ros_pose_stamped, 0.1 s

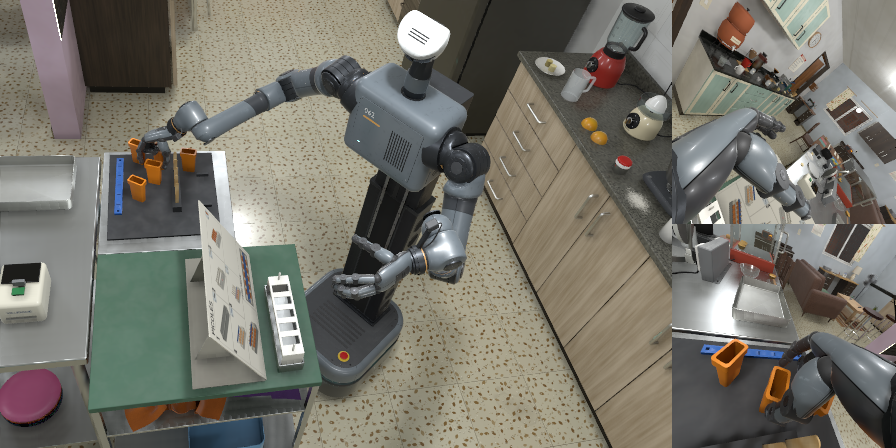R 457 -608 977, 24 12 -96, 43 -90 0, 37, tips 17 9 124, 27 82 125, 6 44 74, -13 40 66. L 555 217 1363, 34 -93 -16, -92 -36 14, 96, tips 17 13 122, 29 -106 123, 6 -107 125, -18 -107 121. Base. Camera 1258 572 2351, -58 -33 -75, -65 74 17
right_pose: {position: {x: 0.4566, y: -0.6075, z: 0.9767}, orientation: {x: -0.967, y: -0.217, z: -0.130, w: 0.031}}
right_gripper: {position: 0.0375}
right_thumb: {thumb_x: 0.0168, thumb_y: 0.0090, thumb_z: 0.1236}
right_index: {index_x: 0.0268, index_y: 0.0825, index_z: 0.1251}
right_middle: {middle_x: 0.0056, middle_y: 0.0435, middle_z: 0.0744}
right_ring: {ring_x: -0.0131, ring_y: 0.0403, ring_z: 0.0663}
left_pose: {position: {x: 0.5555, y: 0.2173, z: 1.3632}, orientation: {x: 0.653, y: -0.390, z: 0.505, w: 0.408}}
left_gripper: {position: 0.0960}
left_thumb: {thumb_x: 0.0168, thumb_y: 0.0126, thumb_z: 0.1220}
left_index: {index_x: 0.0291, index_y: -0.1060, index_z: 0.1235}
left_middle: {middle_x: 0.0056, middle_y: -0.1069, middle_z: 0.1246}
left_ring: {ring_x: -0.0180, ring_y: -0.1070, ring_z: 0.1210}
base: {forward: 0.0000, left: 0.0000, turn_left: 0.000}

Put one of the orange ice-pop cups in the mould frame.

right_pose: {position: {x: 0.4565, y: -0.6077, z: 0.9767}, orientation: {x: -0.967, y: -0.217, z: -0.130, w: 0.031}}
right_gripper: {position: 0.0331}
right_thumb: {thumb_x: 0.0168, thumb_y: 0.0105, thumb_z: 0.1236}
right_index: {index_x: 0.0268, index_y: 0.0775, index_z: 0.1251}
right_middle: {middle_x: 0.0056, middle_y: 0.0437, middle_z: 0.0741}
right_ring: {ring_x: -0.0133, ring_y: 0.0401, ring_z: 0.0656}
left_pose: {position: {x: 0.5555, y: 0.2173, z: 1.3634}, orientation: {x: 0.653, y: -0.390, z: 0.505, w: 0.408}}
base: {forward: 0.0002, left: 0.0000, turn_left: 0.000}
